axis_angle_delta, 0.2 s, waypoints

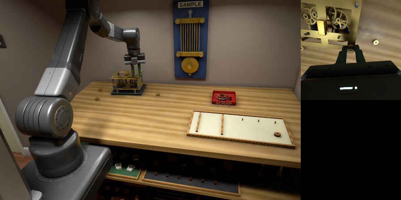R 728 -42 125, 0 0 -100, 27 -96 0, 22. Base. Camera -381 -472 592, 84 27 -47, 27 -96 -8

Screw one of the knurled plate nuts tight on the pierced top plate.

position: -0.1 0.0 0.0; rotation: 0.00 0.03 1.00 3.4; gripper: 3.0
base: 0.0 0.0 0.0
